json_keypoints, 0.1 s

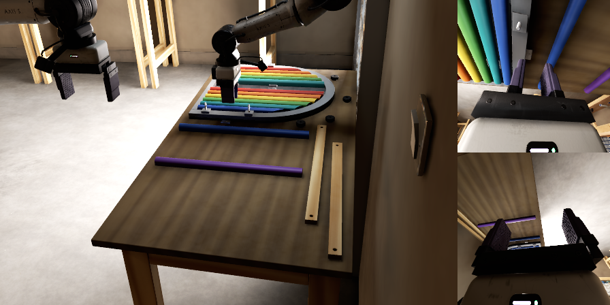R 443 74 298, 0 0 -100, 0 -100 0, 94. L -21 249 93, 3 0 -100, 100 0 3, 30. Base. Camera 1254 589 669, -83 -23 -50, -24 97 -6
{"right": {"points": [442.6, 74.0, 417.7, 442.7, 130.9, 297.7, 442.7, 16.9, 297.8]}, "left": {"points": [-24.6, 249.2, 212.9, 3.8, 249.1, 93.6, -46.5, 249.1, 92.2]}, "base": [0.0, 0.0, 0.000]}

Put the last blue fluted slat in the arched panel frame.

{"right": {"points": [442.6, 73.7, 417.8, 442.6, 130.7, 297.8, 442.6, 16.7, 297.8]}, "left": {"points": [16.2, 241.4, 212.9, 42.2, 241.5, 93.1, -8.0, 241.5, 92.7]}, "base": [0.1, 0.0, 0.000]}
